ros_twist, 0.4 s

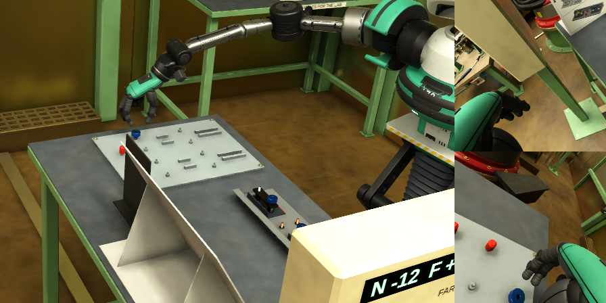R 583 -583 64, 0 1 -100, 93 -37 -1, 35, tips 15 22 124, 24 72 125, 6 72 125, -10 40 66, -21 39 60. L 352 481 229, 0 0 -100, -100 0 0, 96, tips 15 12 123, 21 -106 124, 4 -106 125, -13 -107 122, -28 -104 102. Base. Camera 1611 939 1018, -58 -65 -49, -78 62 11

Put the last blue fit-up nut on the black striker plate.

right_twist: {linear: {x: 0.002, y: -0.006, z: -0.004}, angular: {x: -0.02, y: 0.01, z: 0.02}}
right_gripper: {position: 0.035}
right_thumb: {thumb_x: 0.000, thumb_y: 0.000, thumb_z: 0.000}
right_index: {index_x: 0.000, index_y: 0.000, index_z: 0.000}
right_middle: {middle_x: 0.000, middle_y: 0.000, middle_z: 0.000}
right_ring: {ring_x: 0.000, ring_y: 0.000, ring_z: 0.000}
right_little: {little_x: 0.000, little_y: 0.000, little_z: 0.000}
left_twist: {linear: {x: 0.000, y: 0.000, z: 0.000}, angular: {x: 0.00, y: 0.00, z: 0.00}}
left_gripper: {position: 0.096}
left_thumb: {thumb_x: 0.000, thumb_y: 0.000, thumb_z: 0.000}
left_index: {index_x: 0.000, index_y: 0.000, index_z: 0.000}
left_middle: {middle_x: 0.000, middle_y: 0.000, middle_z: 0.000}
left_ring: {ring_x: 0.000, ring_y: 0.000, ring_z: 0.000}
left_little: {little_x: 0.000, little_y: 0.000, little_z: 0.000}
cmd_vel: {linear: {x: 0.000, y: 0.000}, angular: {z: 0.000}}
